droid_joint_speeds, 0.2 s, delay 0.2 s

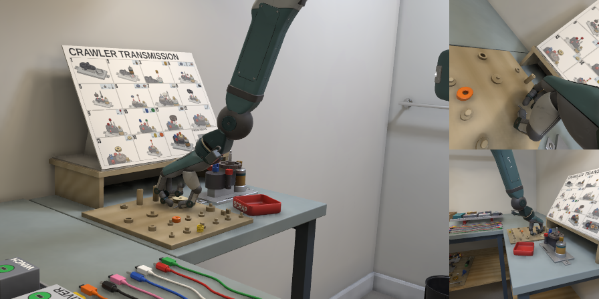R joints -2 73 89 -22 0, 659 39 7, 4 0 -100, 100 4 4, 3, tips 18 33 107, 18 60 108, 7 44 68. Torso joints 852. Base. Camera 125 1036 336, 39 -91 -17, -92 -40 5

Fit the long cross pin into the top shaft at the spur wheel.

[0.06, -0.13, 0.10, 0.04, -0.04, 0.96, 0.000, 0.000, 0.000, 0.000, 0.000, 0.000, 0.000, 0.000, 0.000, -0.001, 0.000, 0.000, 0.00]
